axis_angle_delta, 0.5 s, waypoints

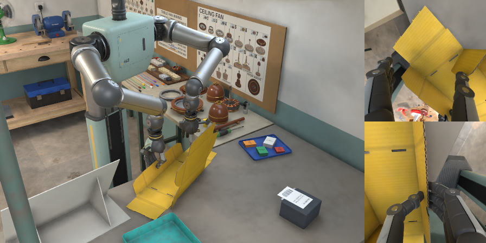R 371 -146 856, -3 -1 -100, -99 -13 3, 0, tips 0 -10 144, 23 5 147, 0 5 146, -23 5 146. L 420 52 888, -6 5 -100, 73 -68 -8, 126, tips 0 77 145, 23 -74 147, 0 -74 147, -23 -74 147. Base. Camera 1298 -1147 1834, -53 69 -48, 79 61 0

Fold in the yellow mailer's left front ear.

right position: 0.0 0.0 -0.4; rotation: 0.10 0.99 -0.11 0.1; gripper: 0.0; thumb: 0.0 2.1 -1.1; index: 0.0 -1.4 -0.6; middle: 0.0 -1.2 -0.5; ring: 0.0 -1.1 -0.5
left position: -14.6 2.6 1.0; rotation: 0.02 0.03 1.00 13.7; thumb: 0.0 0.0 0.0; middle: 0.0 0.1 0.0; ring: 0.0 0.0 0.1
base: 0.0 0.0 0.0
